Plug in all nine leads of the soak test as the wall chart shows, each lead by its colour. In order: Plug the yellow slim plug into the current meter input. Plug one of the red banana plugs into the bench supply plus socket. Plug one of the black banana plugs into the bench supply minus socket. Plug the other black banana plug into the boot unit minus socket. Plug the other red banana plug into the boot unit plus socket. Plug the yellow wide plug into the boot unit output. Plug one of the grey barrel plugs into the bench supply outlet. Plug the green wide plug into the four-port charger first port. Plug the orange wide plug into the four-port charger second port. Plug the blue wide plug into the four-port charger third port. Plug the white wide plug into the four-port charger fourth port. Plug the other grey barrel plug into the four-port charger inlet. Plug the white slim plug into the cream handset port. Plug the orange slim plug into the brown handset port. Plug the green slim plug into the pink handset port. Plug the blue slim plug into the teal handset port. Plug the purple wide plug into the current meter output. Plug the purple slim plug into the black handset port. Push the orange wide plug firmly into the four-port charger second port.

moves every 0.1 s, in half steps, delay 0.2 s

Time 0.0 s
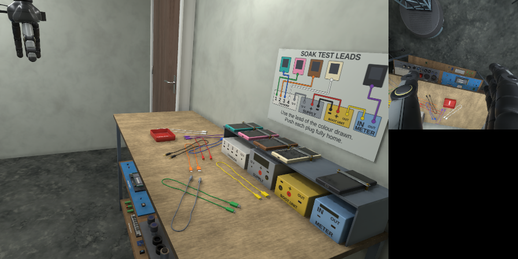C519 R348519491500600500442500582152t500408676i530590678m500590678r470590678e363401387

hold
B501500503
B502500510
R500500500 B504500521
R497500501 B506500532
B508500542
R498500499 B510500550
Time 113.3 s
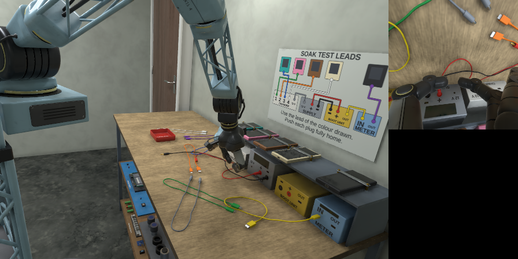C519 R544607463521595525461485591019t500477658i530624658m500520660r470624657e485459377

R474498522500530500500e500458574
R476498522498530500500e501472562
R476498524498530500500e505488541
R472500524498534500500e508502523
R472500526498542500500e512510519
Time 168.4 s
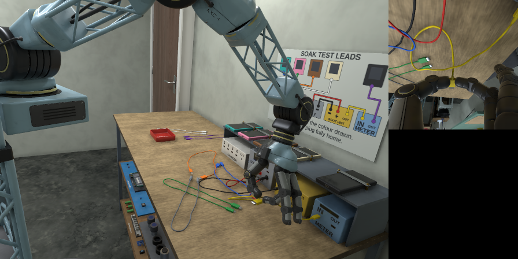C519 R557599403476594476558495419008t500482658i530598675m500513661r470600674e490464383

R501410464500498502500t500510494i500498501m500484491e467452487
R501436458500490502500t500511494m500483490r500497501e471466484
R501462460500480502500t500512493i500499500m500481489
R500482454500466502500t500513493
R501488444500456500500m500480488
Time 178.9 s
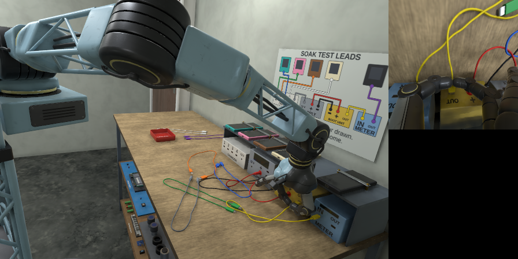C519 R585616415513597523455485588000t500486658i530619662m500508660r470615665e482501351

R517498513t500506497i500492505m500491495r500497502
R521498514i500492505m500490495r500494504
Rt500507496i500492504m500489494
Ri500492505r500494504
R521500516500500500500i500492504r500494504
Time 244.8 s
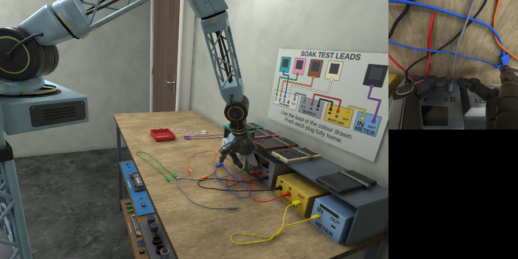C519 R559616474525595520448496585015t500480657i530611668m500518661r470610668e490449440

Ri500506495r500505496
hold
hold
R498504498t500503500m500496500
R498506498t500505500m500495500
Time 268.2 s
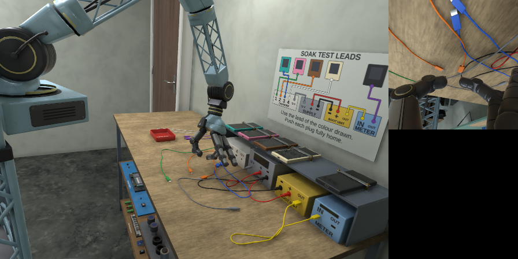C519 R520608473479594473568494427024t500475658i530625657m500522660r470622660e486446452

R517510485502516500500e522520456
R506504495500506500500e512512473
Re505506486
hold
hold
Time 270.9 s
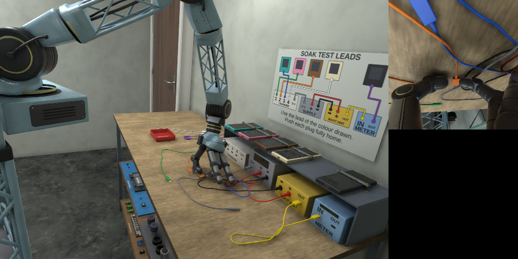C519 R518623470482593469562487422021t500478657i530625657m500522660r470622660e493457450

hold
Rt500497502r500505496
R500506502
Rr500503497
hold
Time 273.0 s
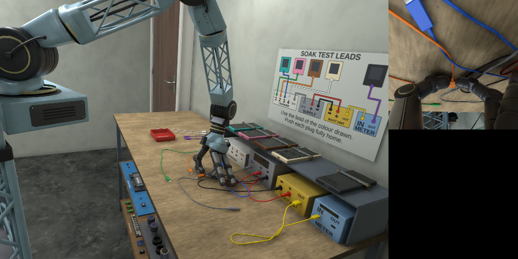C519 R520624470479594473562492422009t500481658i530625657m500513661r470625657e495459445

Ri500496503m500494497r500495505
R500502500t500504499i500494505m500493497r500495504
R504500502t500504498i500496503r500498501
R508494505t500505498m500492496
R509486509t500506497i500502498m500491495r500504497
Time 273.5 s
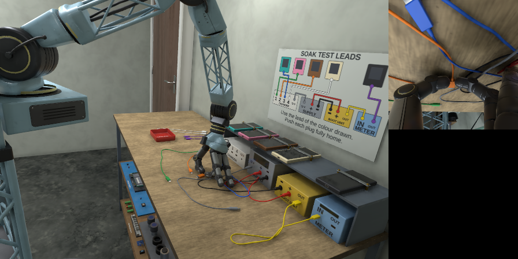C519 R520624470479594473562491422009t500481658i530617664m500513660r470616664e495459445

R511478511e494490504
R511474509t500507497i500503498m500489494r500503498e494488504
R507474507i500501499m500488494r500498501e494488500
R504484502t500508496i500498501m500487493r500495504e496492498
R502494500i500496502r500493505
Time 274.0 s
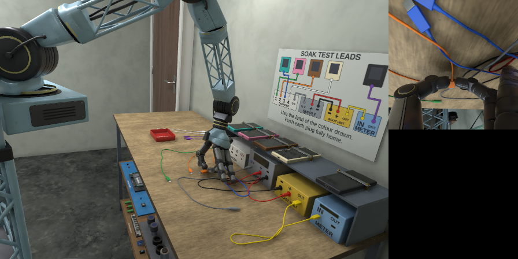C519 R523619472479594473561491422008t500481658i530614666m500513660r470617664e494457446

Ri500498501r500492505
Ri500501499r500495503
Ri500503498r500495503
Rr500494504
hold
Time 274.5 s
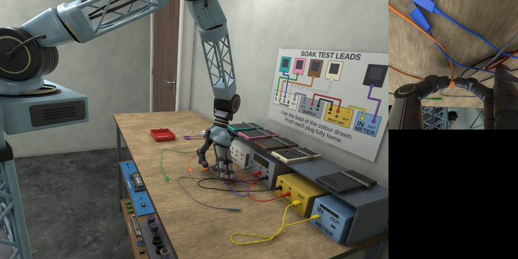C519 R523618472479594473561491422008t500481658i530604673m500513661r470607670e494456445

R492488497
R482472497m500488494r500500499
R474454496500498500500t500507496i500503498m500489494r500501499
R470444498500496502500r500499500
R472448500500488502500t500507497r500496502
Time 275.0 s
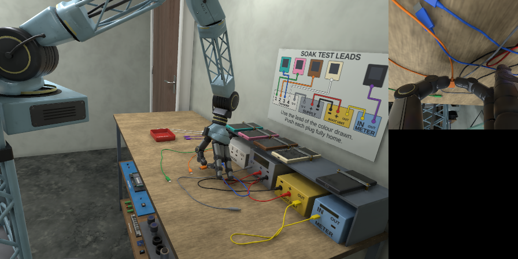C519 R521614472479594473562491422008t500481658i530605672m500513661r470601674e492453444

R480458502500476502500t500507496
R483464509500464502500m500490494r500496502e473464512
R483464513500454502500m500489494
R485464515500446502500t500508496m500487493
R487466515500442502500t500510495m500485491r500498500
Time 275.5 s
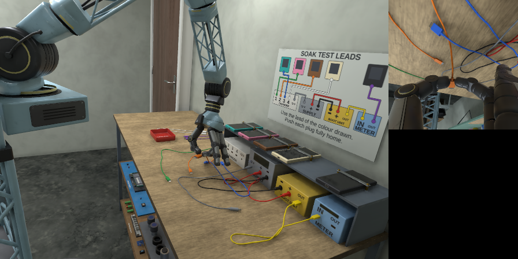C519 R515602472484594469577492436008t500481658i530605672m500513661r470598675e485442444

R487470515500442502500t500511494m500483490
R489470517500442502500t500512493m500482489r500498500
R490472521500442502500t500513492m500480487
R492474521500442502500e471470510
R490474523500442502500
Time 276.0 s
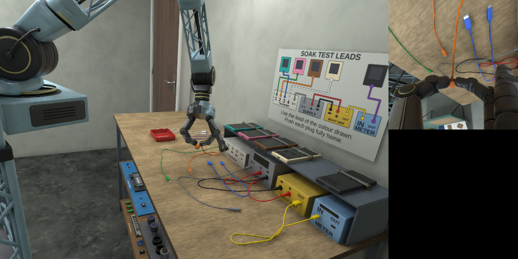C519 R512593477502594466599494489008t500481658i530605672m500513661r470594676e476432446

R492472525500442500500
R492472527500444500500
R492472527500446502500
R492472529500454502500
R492474525500466500500
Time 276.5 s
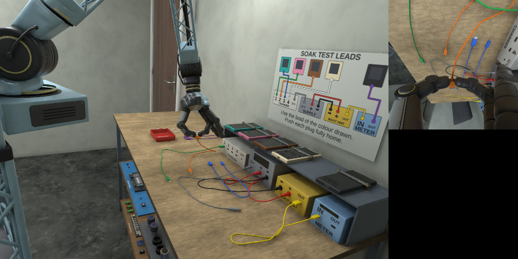C519 R510586483517594470593495536008t500481658i530605672m500513661r470594676e470426446

R495480518500480500500
R497490508500492500500
R500496502500498500500
Rt500509495m500485492r500500501
Rt500506497i500502498m500490495r500499501
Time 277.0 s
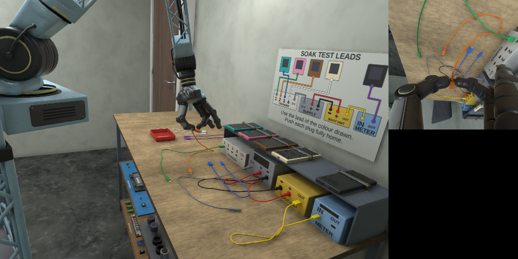C519 R509581488523594474583495556008t500481658i530605672m500513661r470594676e466421445

hold
Ri500503498
R501508510r500501500
R504518526
R507524535500494500500
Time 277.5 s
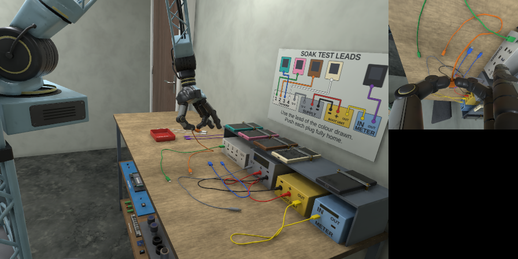C519 R509582489523594475583495556008t500481659i530603674m500513661r470594677e466422446

R507524535500486500500
R506524531500476500500
R508524531500464500500
R510526531500454500500t500507496i500504497m500489494
R512526531502448500500t500508495m500487492
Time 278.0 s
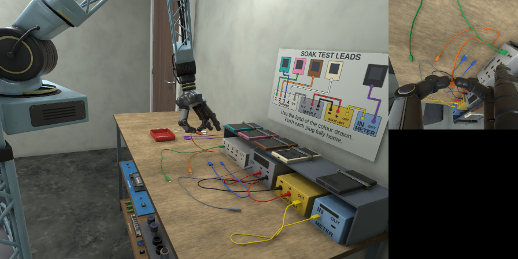C519 R511588497526594477575496566008t500481659i530604673m500513661r470595677e470427450

R512526527502444500500t500510494m500485491
R514526523502442500500t500511494m500484490
R516526521502442500500t500512493m500482489
R516524519500444500500t500513492m500480487
R519524516500444500500
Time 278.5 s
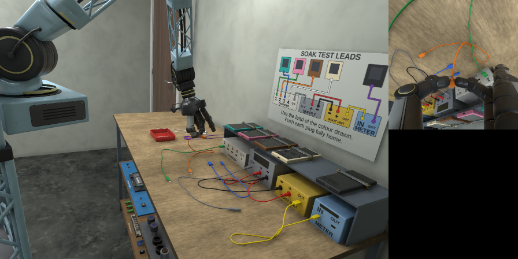C519 R514595504533594492535496594008t500481659i530602674m500513661r470595677e474431451

R523526514502444500500
R527526510502444500500
R530528506502444500500
R530528506502448500500
R530526506502456500500e509514515
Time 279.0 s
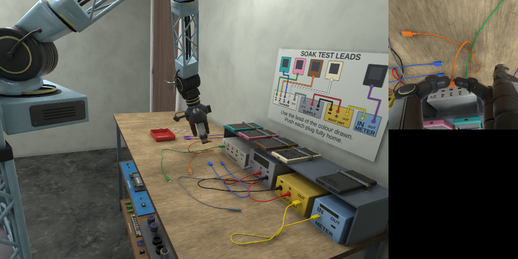C519 R520602509532594509484496599008t500481659i530602674m500513661r470595677e479435448

R533528509500468500500e501512540
R533530513500480500500e500516552
R539532515500490500500e497520566
R545530518e491522584
R543528520e482522593
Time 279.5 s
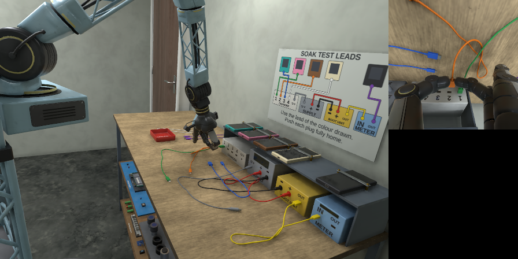C519 R529611512527594519454495589008t500481659i530602674m500513661r470595677e481441458

R535520517500500498500e472518594
R525508510e472512576
R513500507e485506539
Rt500512493m500482489e497502508
Rt500508495i500505497m500487493r500499500e502500498
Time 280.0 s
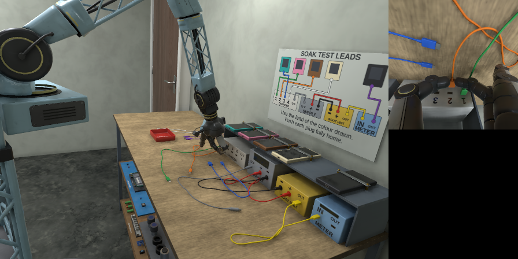C519 R537615515527594520454495588008t500481659i530602674m500513661r470595677e476445477

Rt500506496m500490494
hold
hold
Ri500502498
R500500500
hold
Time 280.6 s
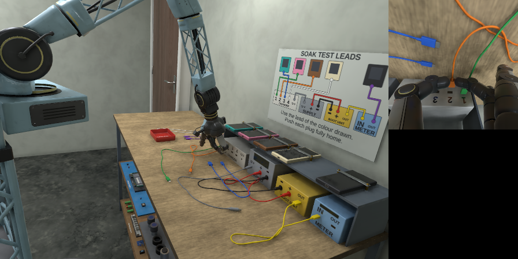C519 R537615515527594519454495589008t500481658i530606672m500513661r470594677e476445478

hold
R506498502
R510494503e481502533
R512492503e479500532
R512494503e486502525
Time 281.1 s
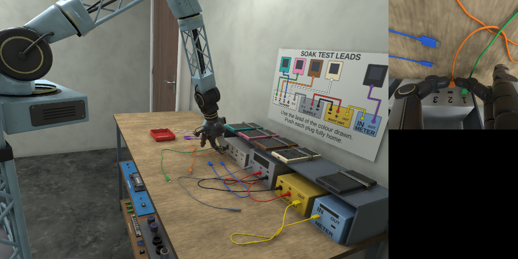C519 R538615515527594519454495589008t500481658i530601674m500513661r470594677e475445479

R512498501e495506516
R512504505e501508510
R512506505e504510504
R510504505e504508502
R506504504e504506498
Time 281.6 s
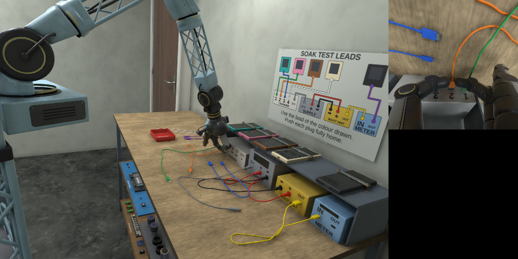C519 R541615516527594519454495589008t500481658i530601674m500513661r470594677e472446485

R506502504t500508496m500488494r500501499e504504498
Rt500509495m500487492e504502498
Rt500510495m500484491
Rt500512494m500482489
Rt500513493m500481488
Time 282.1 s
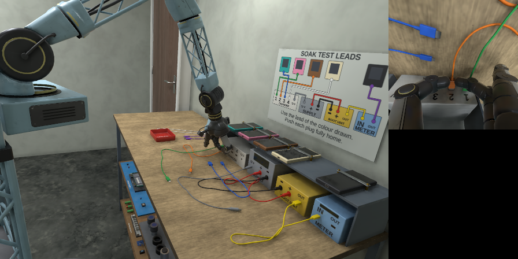C519 R542616517527594519454495589008t500481658i530601674m500513661r470594676e473448484

Rm500480487
R504500500498500504500e479510542
R504496500495500510500e458514575
R504494504495500510500
R506496502496500506500
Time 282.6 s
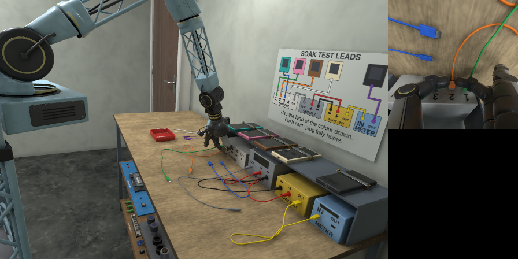C519 R542616517526595519454495589008t500482658i530601674m500513661r470595676e472448487

R508498503
R510498505
R510498505500500500500
hold
hold
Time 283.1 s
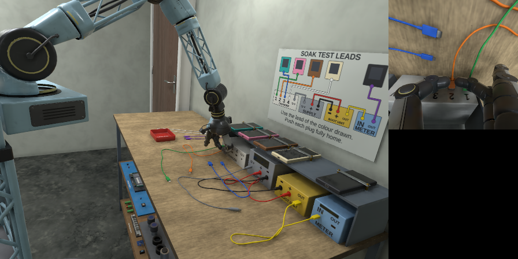C519 R542615517521596516454496589008t500482659i530601674m500513661r470595676e466450497

hold
R504500500t500510495i500505497m500484491
R502500500t500503498i500502499m500494497
R500500500t500499500i500501500m500501500
R498502500i500499500
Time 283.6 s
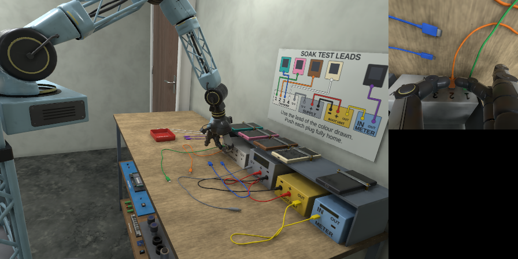C519 R543615517521596516454495589008t500482659i530602674m500513661r470595676e466451498

R492504497508500501500t500499500
R489506493514500501500t500498500i500498502m500502500
R493506491518500501500t500496500i500501500m500505500r500505498
R494508496516500501500i500508496m500506500r500512494e554496406
R496506500510500501500t500499500i500515490m500504500r500516491
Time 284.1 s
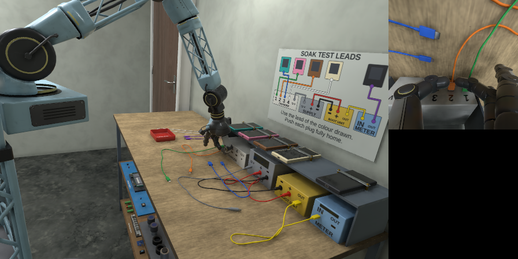C519 R541616517521596520454491588010t500480658i530601674m500514661r470595676e471449489

Rt500501499i500516488m500501499r500516490
R500498502i500512491r500514491
Ri500507495r500511492
Rt500501500i500505496r500509493
Ri500505495
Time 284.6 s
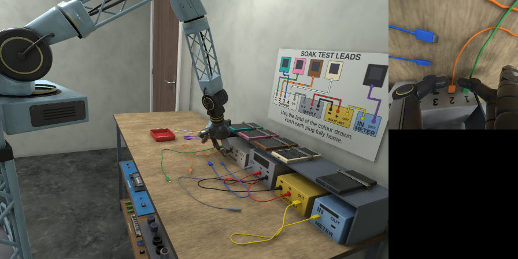C519 R540617517521594527454485588016t500478658i530615665m500518660r470615664e478448477

Ri500506494
hold
Ri500504497r500501499
hold
hold
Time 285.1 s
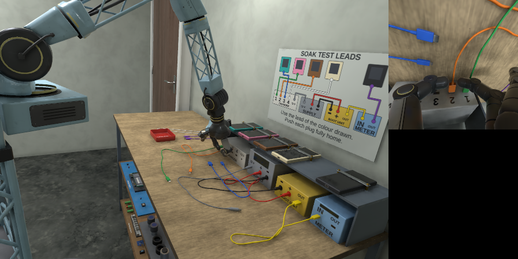C519 R541617516521594527454485588016t500479658i530623658m500518660r470624658e478448477

R500502500t500503500m500497500
R500504502t500505500m500495500e509504489
Rm500495500e511504485
Rt500504500m500495500
R502500500t500504500m500495500
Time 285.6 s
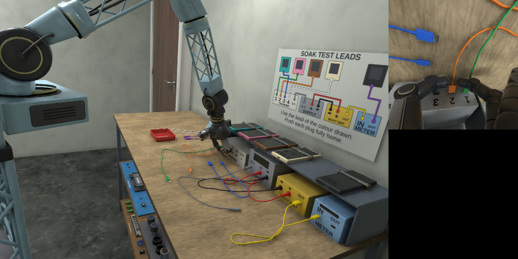C519 R541617517521594527454485588010t500482658i530625657m500515660r470624657e480449475

R502500502m500495500e505502492
R502498502500498504500t500499500m500495500e493502513
R504494502498498506500t500501499m500497498e479500540
R506494504t500505497i500497503m500493495r500495505
R507496507t500508496i500492506m500489493r500493506
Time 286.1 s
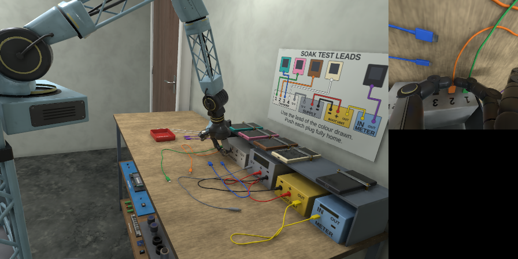C519 R541617517520594527454484587002t500485658i530625657m500510661r470624657e480449475

R512498503t500508496i500491508r500493506
R513498507i500492506r500492506
R513498509i500492506r500492506
R511500509i500492506r500492506
R511498507500500500500i500492505r500492505
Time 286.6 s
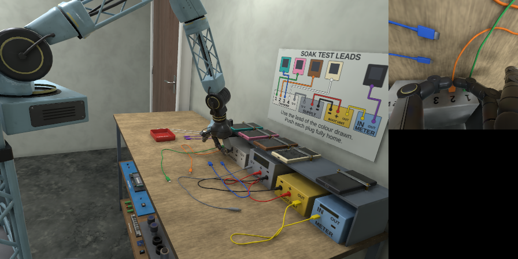C519 R542616517518595526454484588000t500486657i530615665m500509659r470615665e477449480

Ri500493504r500492505
hold
Ri500494503r500494503
hold
R513498507i500494503r500496502
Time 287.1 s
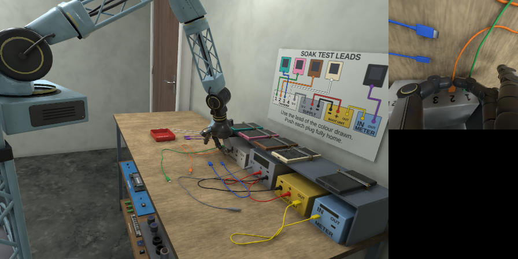C519 R542616517518595526455484588000t500486657i530604672m500509659r470605672e477450480

R516498505i500495502r500496502
hold
Ri500497501r500497501
hold
Rr500498501
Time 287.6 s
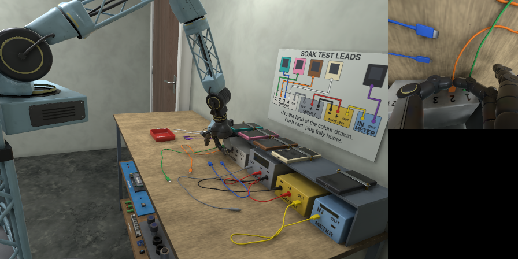C519 R542616517518595526455484588000t500486657i530596676m500509659r470597676e477450480

hold
R512498505t500502499i500507497m500495497r500507497
R508498503t500494500i500520489m500506499r500517491
R506500500t500489502i500522486m500514501r500527482
R502500500t500488502i500521485m500514501
R500498500i500513490m500513502r500512490
R496496500t500496500m500507501
R492482497m500502501
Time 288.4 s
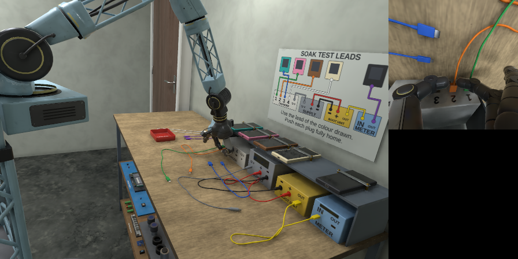C519 R543617517518595526454484588018t500478658i530618663m500519659r470620661e478449480

R489464491m500499500
R490454475500498500500
R493456461500496500500e479462482
R499472460498488500500m500499500e494476475
R499488466498476498500e512488457
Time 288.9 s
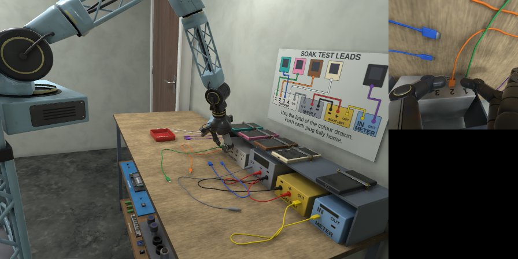C519 R541610515518595526453484587028t500474658i530625657m500525660r470624657e475444478

R501498468498464496500e530496430
R503500464496454494500e535500413
R503500464499448492500e538504403
R503502466499446492500e536508403
R503506466501448492500e536514403
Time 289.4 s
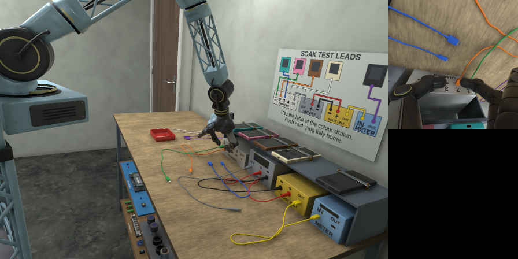C519 R541607504514595529429489570027t500474658i530625657m500524660r470624657e480440458

R503510466500454494500e534520406
R500514470502464496500
R500516476502472496500e523524438
R501512486502484498500e516518457
R500506494e510510477
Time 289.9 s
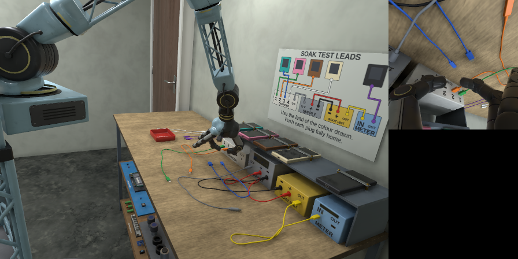C519 R541608497507594533408494538027t500474658i530625657m500524660r470624657e487444441

Re503504490
R498500500500500500500
hold
hold
hold
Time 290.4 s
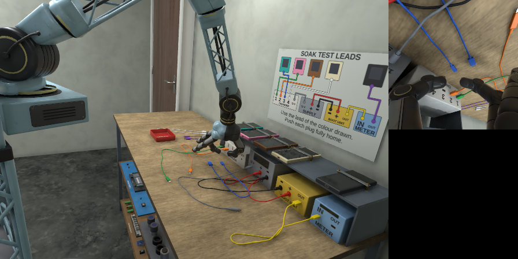C519 R541610495506594534405495531027t500474658i530625657m500524660r470624657e489446435

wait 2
R502518506500496502500t500503500m500497500e515520493
R503534512502492504500t500502499i500499501m500497499r500499501e527540488
R503546512502490504500t500501500i500499500m500499500r500500499e531550484
R501542510502490502500m500499500r500500499e528548480
R500536506t500503499i500499501m500495498r500497503e524542480
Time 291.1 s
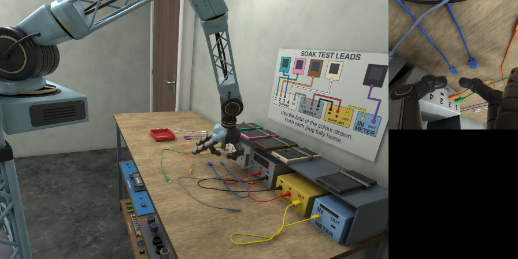C519 R541615496503594535404493527023t500475658i530624657m500522660r470624657e492450433

R500530504t500499500i500504497m500499500r500501499e517534483
R500524502500500500500t500503499i500503497m500496499r500498502e513526487
R500518500t500500501i500504496m500502501r500500499e509520489
R498508498500496500500i500504496r500503497e505510488
R492502497500494500500r500503497e503506486
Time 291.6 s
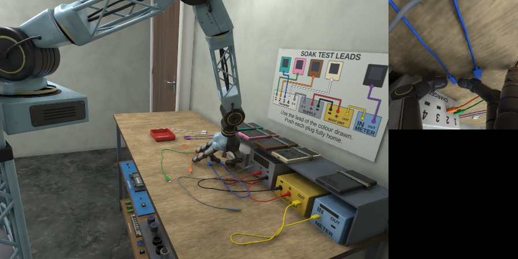C519 R541623498500594535403492523018t500477657i530621660m500518659r470620661e497460429

R488502497500490500500e503506482
R486504497500488502500r500503497e503510482
R486504497500486502500r500503497e504510480
R486504497500486502500r500503497e504510480
R488504499500488500500e503508482
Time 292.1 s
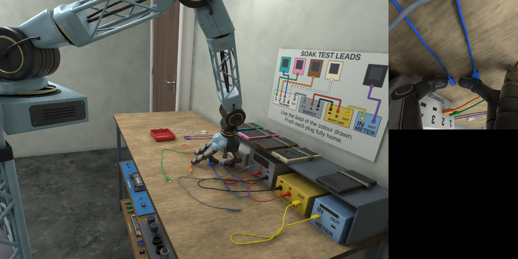C519 R539623497497594535401492514021t500477657i530621660m500521660r470617664e498462425

R488504499500492502500r500505496
R494504500502496502500i500505495r500506495
R500506502r500505496e505514486
R502506502r500505496e505512490
R502506502t500499502r500505496e504508496
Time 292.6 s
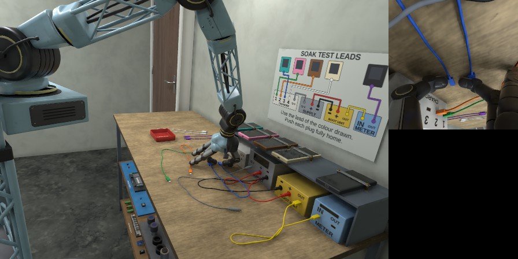C519 R538624496495594535401492508020t500477657i530622660m500521660r470619662e499464422

Rr500505496e502504498
hold
Rt500497503
Rt500496503r500502498
hold
hold
Rt500495503
Rt500495504
Rt500494504
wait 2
